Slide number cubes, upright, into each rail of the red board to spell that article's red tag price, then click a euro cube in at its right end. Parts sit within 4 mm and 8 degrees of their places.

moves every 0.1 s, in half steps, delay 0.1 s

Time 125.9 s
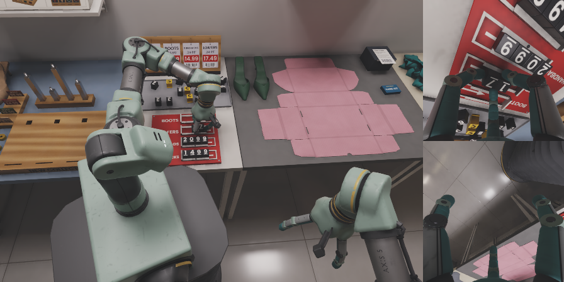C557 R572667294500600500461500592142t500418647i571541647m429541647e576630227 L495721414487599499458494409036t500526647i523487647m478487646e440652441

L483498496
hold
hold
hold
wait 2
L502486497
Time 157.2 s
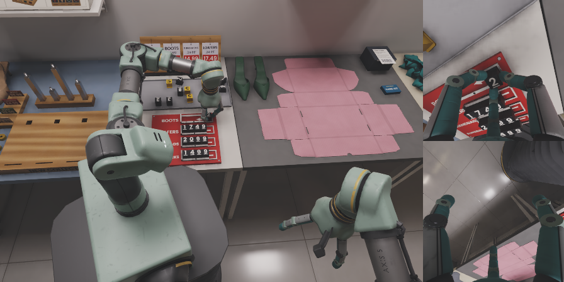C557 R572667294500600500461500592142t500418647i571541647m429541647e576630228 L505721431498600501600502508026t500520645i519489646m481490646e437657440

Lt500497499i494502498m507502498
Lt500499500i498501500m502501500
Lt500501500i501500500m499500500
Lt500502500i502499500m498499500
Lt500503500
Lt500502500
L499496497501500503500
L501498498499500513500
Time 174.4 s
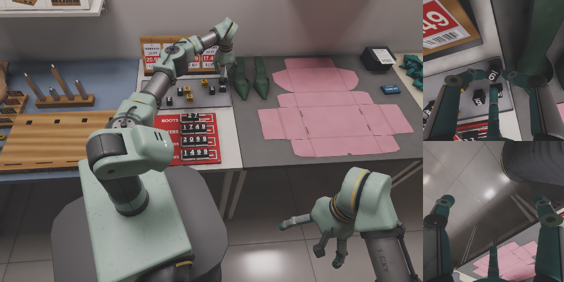C557 R572667294500600500461500592142t500418647i571541647m429541647e576630227 L523717490502600503594498533036t500526646i522488646m477487647e472657438

L498522496
hold
hold
Lm499499500
hold
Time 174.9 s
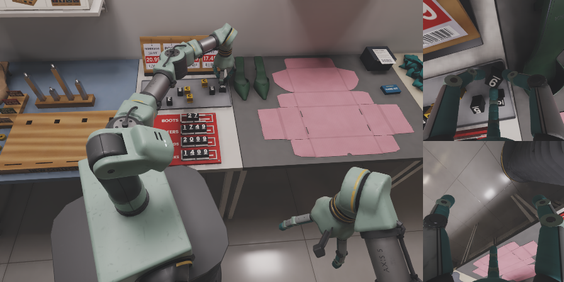C557 R572667294500600500461500592142t500418647i571541647m429541647e576630227 L522722490501600503594498534035t500526646i522488646m478488647e471660437

hold
Lm499499500
Lm499499500
hold
Lt500497500i497502500m503501500
Lt500496500i496502500m504502500
hold
Lt500496500i496502500m504503500
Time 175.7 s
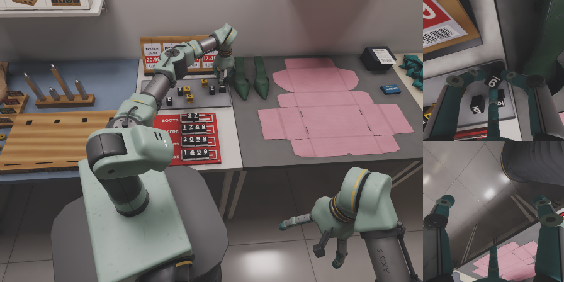C557 R572667294500600500461500592142t500418647i571541647m429541647e576630227 L522723490501600503594498534030t500523646i519489646m480488646e471660437

Lt500501500i496502500m499500500
Li496502500
Lt500497499i497502498m504503498
Lt500493498i494503497m509505497
L498492496t500492497i494504496m510506496
L499470494t500494498
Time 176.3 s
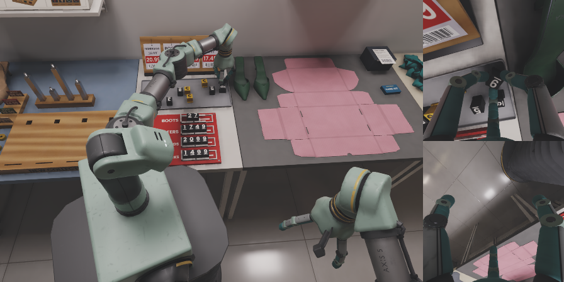C557 R572667294500600500461500592142t500418647i571541647m429541647e576630227 L522723490501600503594498534026t500522646i515491646m481489646e471660437

L499446494500502500500
L496434483500514500500i495503498
L490438467499532502500t500494498i495502498m507506497
L483454441499562502500
L475470420498588503500
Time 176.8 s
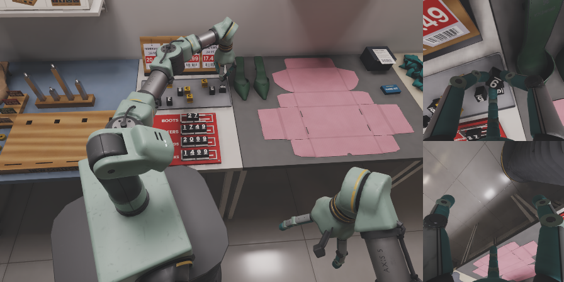C557 R572667294500600500461500592142t500418647i571541647m429541647e576630227 L522714488501600503597498526024t500522646i515492645m482489646e469656438

L471482398498614503500
L466492383497630505500
L465496373497640505500
L465500370497644505500
L465500370495646504500
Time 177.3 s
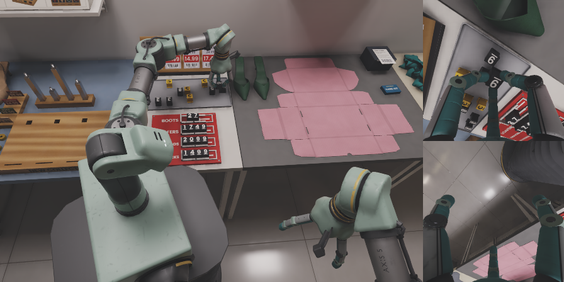C557 R572667294500600500461500592142t500418647i571541647m429541647e576630227 L516712468500600502587501451024t500522646i515491645m482489646e452654441

L465500370495646504500
L465500370493646503500
L463500372493644503500
L467500381493632503500
L472498396494616501500
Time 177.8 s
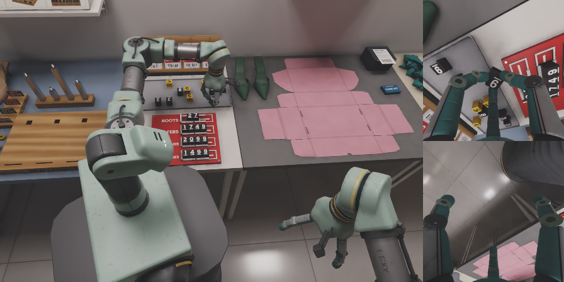C557 R572667294500600500461500592142t500418647i571541647m429541647e576630227 L510712444499600500510500400024t500522646i515491645m482489646e441652441

L478498419494590501500
L485498443497564501500
L490498467497538501500
L495498482i496502498m507507496
hold
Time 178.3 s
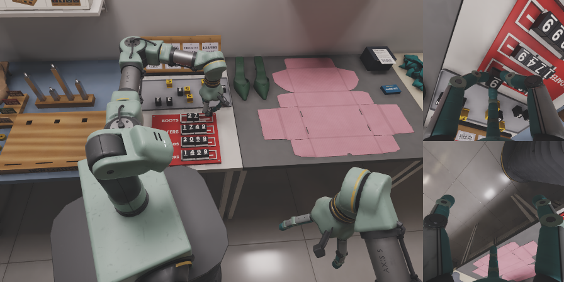C557 R572667294500600500461500592142t500418647i571541647m429541647e576630228 L506712431497600499459498409024t500522646i515491645m482489646e438652441

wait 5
L500496500
hold
hold
hold
hold
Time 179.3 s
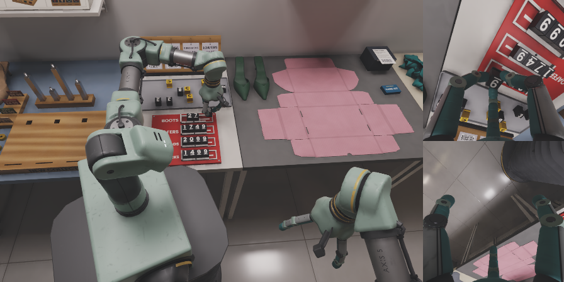C557 R572667294500600500461500592142t500418647i571541647m429541647e576630228 L506712431497600498458497410024t500522646i515491645m482489646e438652441

L500512500497500501500
L500528500496498502500
L500538500495498504500
L498538499t500493497i497502499m507507496
L498526499
L497516498
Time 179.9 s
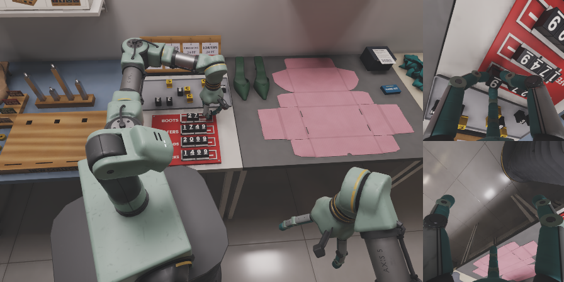C557 R572667294500600500461500592142t500418647i571541647m429541647e576630228 L507718431496600496458494409024t500522646i515491645m482489646e439653441

L497510498
L498510496
L498508496
L499504497
hold
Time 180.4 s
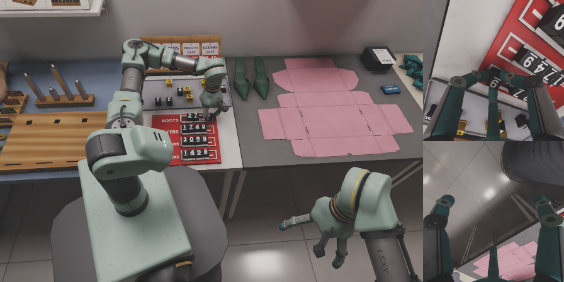C557 R572667294500600500461500592142t500418647i571541647m429541647e576630228 L506721431496600496458494409024t500522646i515491645m482489646e439654441

hold
Lt500497498i498501499m504504498
Lt500499500i499500500m501500500
Lt500501500i501499500m499499500
Lt500503500i503498500m498499500
Li503498500m497499500
hold
Li504498500
Lm499500500
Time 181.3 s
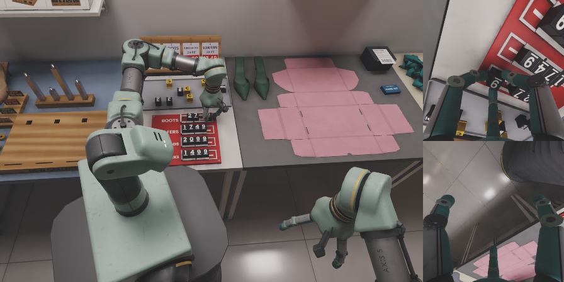C557 R572667294500600500461500592142t500418647i571541647m429541647e576630228 L506721431496600496458494409031t500525646i518490646m479487646e439654441

L498496496502500504500i504498501m499500500
L498498496505502515500m499500500
L489498495507502519500
L479498496m499500500
L458498495503500509500
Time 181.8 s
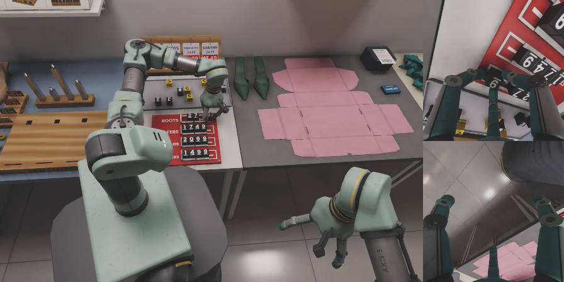C557 R572667294500600500461500592142t500418647i571541647m429541647e576630228 L506721431491600497458494409035t500525646i522487646m478487646e442654441

L441498493
L432498492t500501501
L432498492
L447498494
L467498496
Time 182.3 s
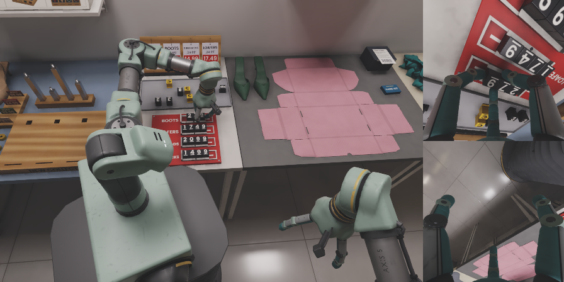C557 R572667294500600500461500592142t500418647i571541647m429541647e576630228 L496721430487599499458493409036t500526647i522487646m478487646e434654440

hold
L495498497
hold
hold
hold
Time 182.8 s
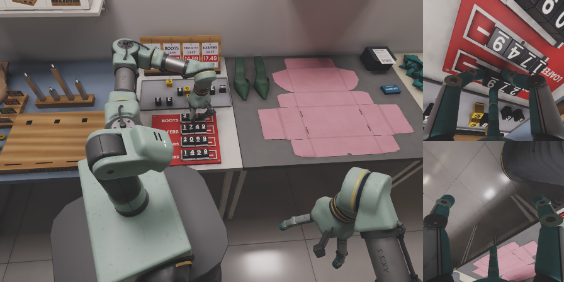C557 R572667294500600500461500592142t500418647i571541647m429541647e576630228 L492722430487599499458493409036t500526647i522487646m478487646e430654440

L502486497
L506476499
L508460498
L509452501502498501500
L513460513503486499500
L523474531504470498500
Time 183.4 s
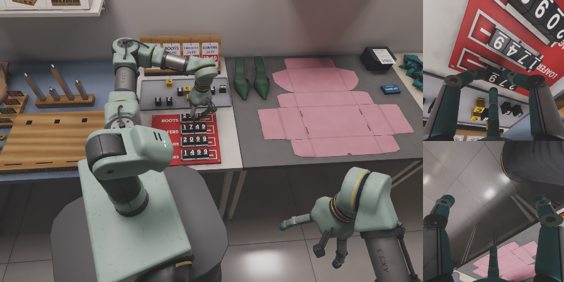C557 R572667294500600500461500592142t500418647i571541647m429541647e576630228 L493716430486599499459493409036t500526647i522487646m478487646e431653440

L538488560508442495500
L555496588510418495500
L571500612513394491500
L582500628514378490500
L587500639512368489500
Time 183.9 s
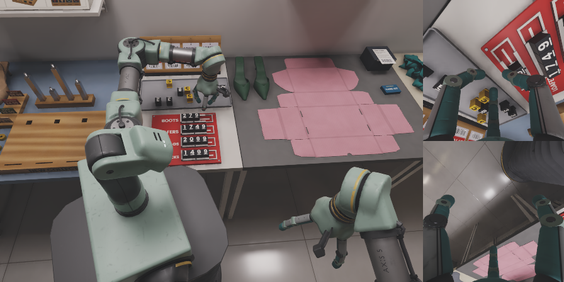C557 R572667294500600500461500592142t500418647i571541647m429541647e576630228 L502715444490599499502499400036t500526647i522487646m478487646e436653441

L587500642512366489500
L581502633509374489500
L571502615506388490500
L555500588505414492500
L539498561504438493500
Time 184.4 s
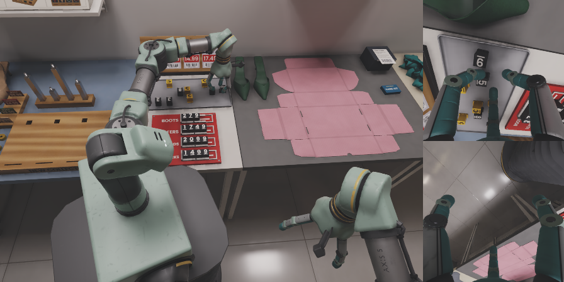C557 R572667294500600500461500592142t500418647i571541647m429541647e576630227 L518716470497600499575501434036t500526647i522487646m478487646e453655441

L521498535
hold
L502496504501494498500
hold
hold
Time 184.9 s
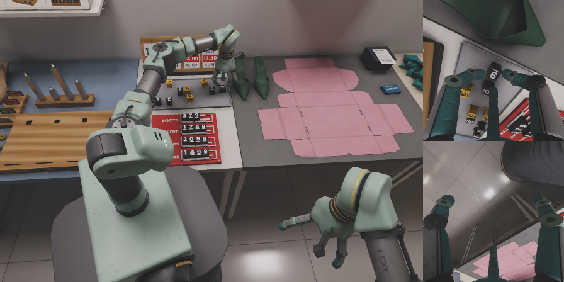C557 R572667294500600500461500592142t500418647i571541647m429541647e576630227 L522716476500600500587500451036t500526647i522487646m478487646e461656440

hold
L499514494502500501500
L500530493502498501500
L498540492
L500536493
hold
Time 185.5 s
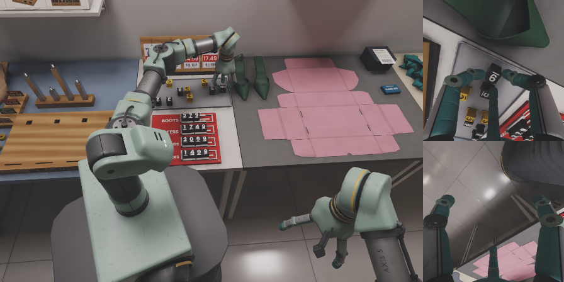C557 R572667294500600500461500592142t500418647i571541647m429541647e576630227 L522719476499600500588500452036t500526647i522487646m478487646e461658440

L499510497
hold
hold
hold
Lt500495500i497502500m503502500
Lt500494500i496502500m504502500
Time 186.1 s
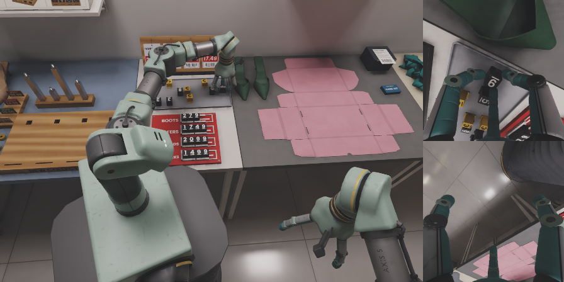C557 R572667294500600500461500592142t500418647i571541647m429541647e576630227 L522723475499600500588501452036t500526647i522487646m478487646e461659440

Lt500494500i496502500m504502500
Li496502500m504502500
Lt500500499i496503500m499500500
Lt500495498i496502498m504503498
Lt500492497i493504496m508505496
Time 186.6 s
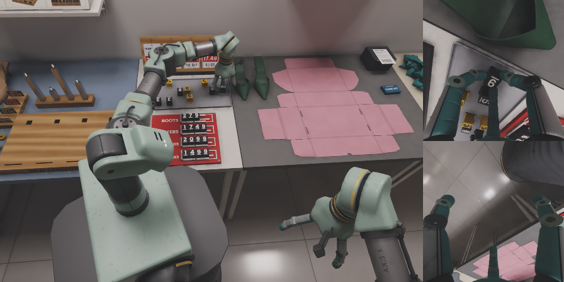C557 R572667294500600500461500592142t500418647i571541647m429541647e576630227 L522723475499600500588501452029t500522647i519489647m480488647e461659440

L498496496t500493498i496502497m508505497
L498492496t500495498i496502498
L498470496
L499446494500502500500
L494434484500514500500
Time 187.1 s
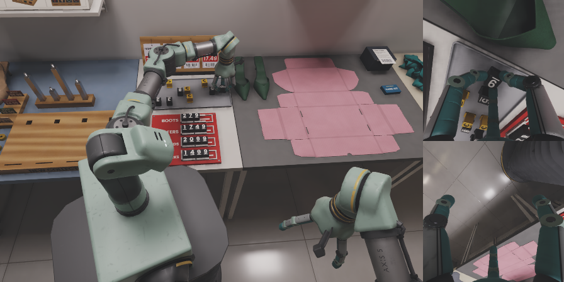C557 R572667294500600500461500592142t500418647i571541647m429541647e576630227 L522722475499600500588501452027t500520647i517490646m480488647e461659440

L487438465500532500500
L476456437500558500500
L467470410499584502500
L456484386499608502500
L451492369498624503500
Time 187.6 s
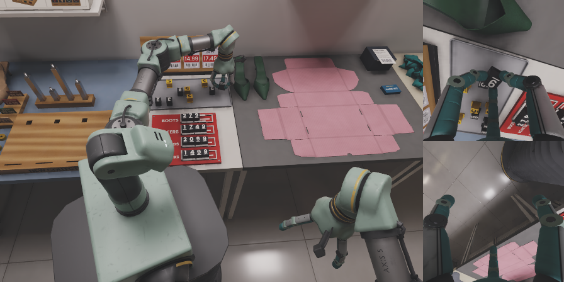C557 R572667294500600500461500592142t500418647i571541647m429541647e576630227 L520712468500600501574501433027t500520647i518490646m480488647e455654441

L448498359496634502500t500495498i494502498m507506496
L446500358496636502500t500494498m508507496
L449500368496626502500i493502497m509507495
L456500384496612502500t500493497
L466500409496586502500m508507496
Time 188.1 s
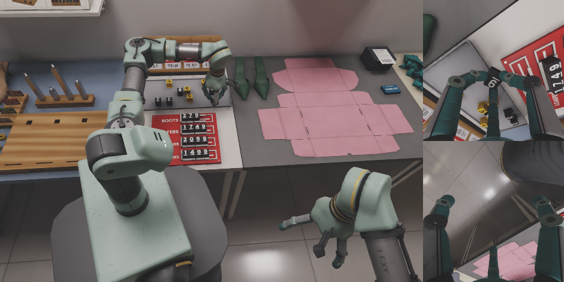C557 R572667294500600500461500592142t500418647i571541647m429541647e576630227 L511712443498600501499501400026t500520647i517490646m480488646e441653441

L477500435496562502500
L486498463497536501500
L493498481t500496498i497501499m506505497
L497498491499506502500
hold
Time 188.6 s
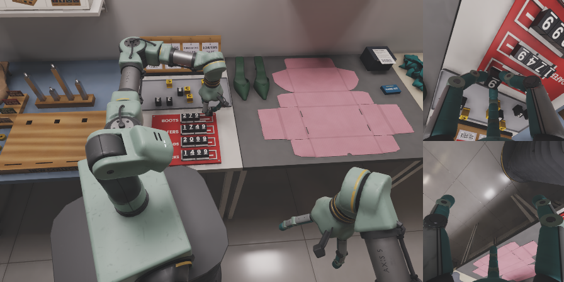C557 R572667294500600500461500592142t500418647i571541647m429541647e576630228 L506712431497600500458499409026t500520646i517490646m480488646e438652441

Lm507506497
L498496499
L498496499
L498498499
L498512496501498498500
L499526494499496497500
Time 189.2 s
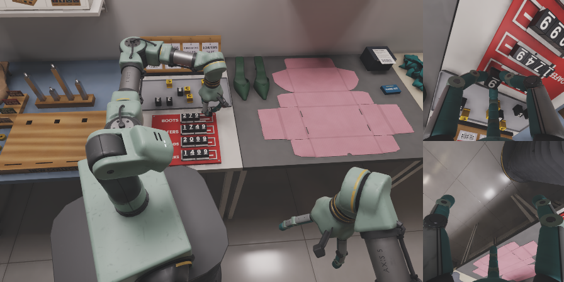C557 R572667294500600500461500592142t500418647i571541647m429541647e576630228 L506712431497600499458498409027t500520646i517489646m480489646e438652441

L499536494
L498536496
L497526498m508505497
hold
L497510498
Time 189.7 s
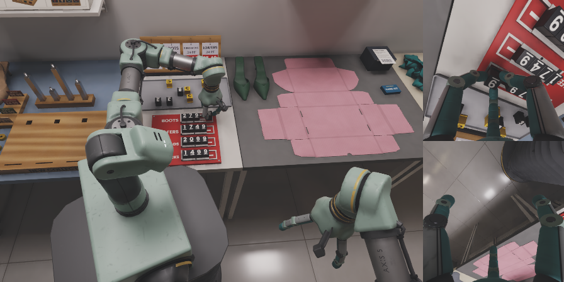C557 R572667294500600500461500592142t500418647i571541647m429541647e576630228 L506718431498600499459498409027t500520646i517489646m480489646e437654441

L498510496
hold
L499504497
hold
hold
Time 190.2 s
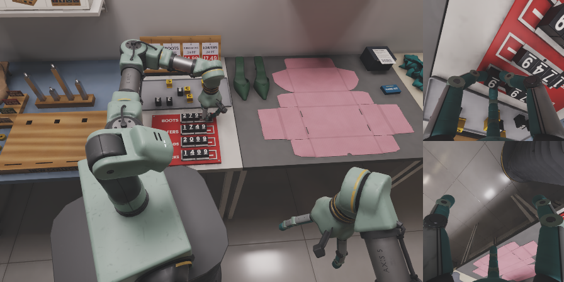C557 R572667294500600500461500592142t500418647i571541647m429541647e576630228 L506721430498600499459498409027t500520646i517490646m480488646e437655441

hold
Lt500498499i499501499m504503498
Lt500501500i499500500m501500500
Lt500502500i501499500m499499500
Lt500503500i502498500m497499500
Li503498500m497499500
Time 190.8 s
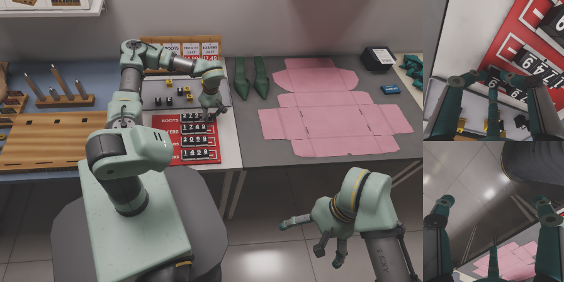C557 R572667294500600500461500592142t500418647i571541647m429541647e576630228 L506721430498600499459498409029t500522646i518489646m479487647e437655441

hold
Lt500502500i503499500m499500500
hold
L498498499501500506500i502500501m501500500
L502498501500502519500
L498498499499504523500
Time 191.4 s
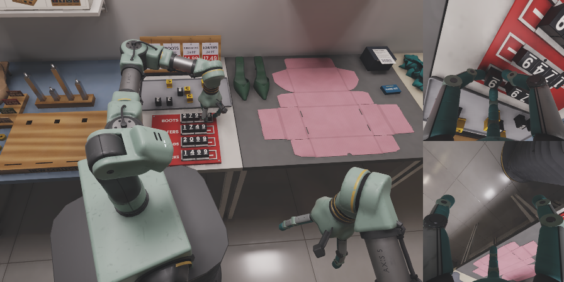C557 R572667294500600500461500592142t500418647i571541647m429541647e576630228 L506721431497600499459498409036t500526646i522487646m477487647e437655441

L491498499
L477498495500502512500
L463498495
L457496494
L458498495
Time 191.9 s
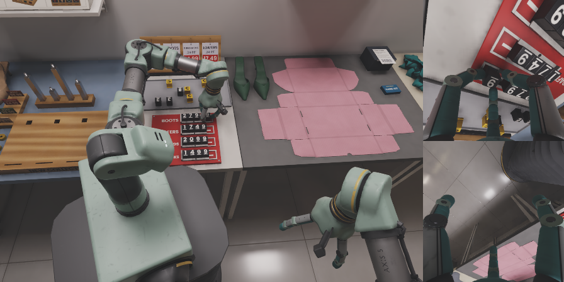C557 R572667294500600500461500592142t500418647i571541647m429541647e576630228 L502721430487599499458493410036t500526646i522487647m478487647e441655441

L467498496
hold
hold
hold
Li499500499
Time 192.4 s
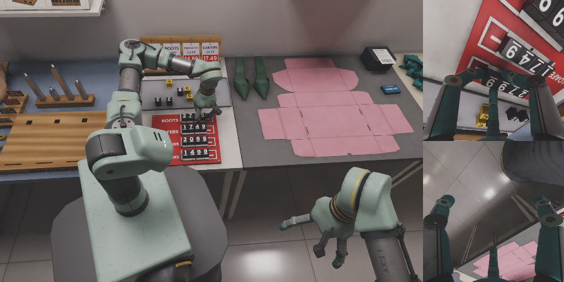C557 R572667294500600500461500592142t500418647i571541647m429541647e576630228 L498721430486599499458493409036t500526646i523487647m478487647e436654441

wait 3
L501488498
L506476499
L508460498i498501499
L506452499500498500500i498501500
L500460507503488499500i499500500
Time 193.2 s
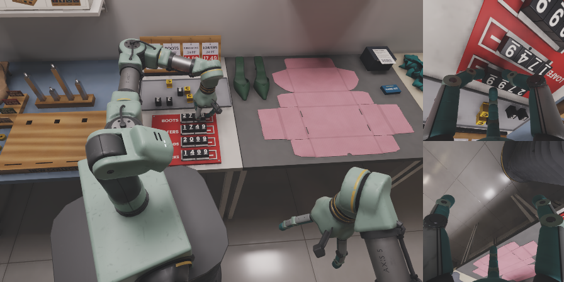C557 R572667294500600500461500592142t500418647i571541647m429541647e576630228 L498719430486599499458493409036t500526646i523487646m478487647e436654441

L493474519506472499500
L482488536508446498500
L474494552509422497500i501500500
L467498567512398496500
L465500577513384494500
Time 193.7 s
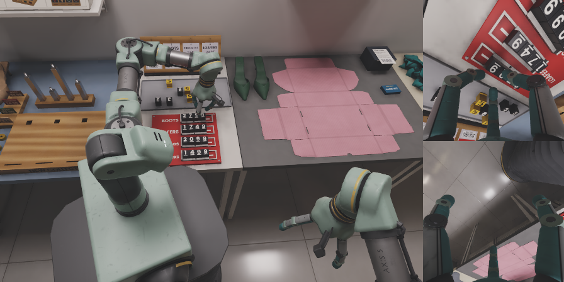C557 R572667294500600500461500592142t500418647i571541647m429541647e576630228 L497714435487599499479496402036t500526646i522487646m478487647e434653440

L460500584514376493500
L461500587513372491500
L458500587513370491500
L459500586510370492500
L459500586509370494500
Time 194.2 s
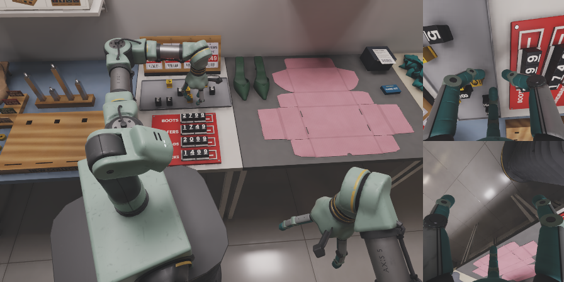C557 R572667294500600500461500592142t500418647i571541647m429541647e576630228 L490715450493600499555503417036t500526646i523487646m478487647e425653438

L460500584507372493500
L464500579506382494500
L467498569504396493500
L474498552503420495500
L482498536503442495500
